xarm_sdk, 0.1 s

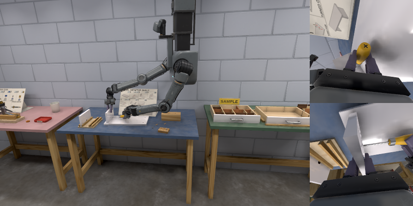R 691 -189 105, 9 41 -91, -98 19 0, 22. L 544 -155 56, 38 -71 -60, 3 65 -76, 28. Base. Camera 364 1533 748, -7 -94 -32, -100 9 -4
right.set_servo_cartesian([691.4, -188.9, 105.0, -179.7, 24.7, -101.0])
right.set_gripper_position(200)
left.set_servo_cartesian([543.8, -155.2, 55.5, -128.2, 15.5, -163.5])
left.set_gripper_position(258)
base.move(0.0, 0.0, 0.0)

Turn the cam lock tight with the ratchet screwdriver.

right.set_servo_cartesian([690.4, -187.6, 104.9, -179.9, 24.7, -101.1])
right.set_gripper_position(0)
left.set_servo_cartesian([549.3, -156.0, 57.6, -144.6, 23.0, -170.5])
left.set_gripper_position(0)
base.move(-0.1, 0.1, 0.0)
